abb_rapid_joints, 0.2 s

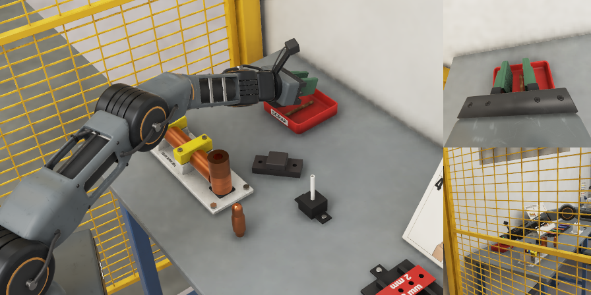R joints -39 72 48 -111 20 -61, 707 441 71, 88 29 -37, 32 -95 1, 22. Torso joints 508. Base. Camera 258 -703 956, 15 74 -65, 95 -28 -9
MoveAbsJ [-38.7,72.5,48.2,-110.7,20.3,-60.5], vmax, fine, tool0;
g_MoveTo 22.0;
Set_torso [508.0];
Set_base [0.0,0.0,0.0];

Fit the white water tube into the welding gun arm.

! wait
